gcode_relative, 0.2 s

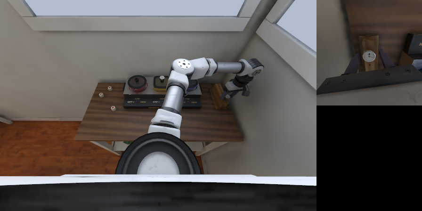R 666 -446 902, 0 -1 -100, -17 98 -1, 56. Base. Head 0 57. Camera 240 0 1454, 54 0 -84, 0 -100 0

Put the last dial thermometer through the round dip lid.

G91 G1 X0.0 Y0.0 Z0.0 A0.0 B0.0 C0.0 S20.9
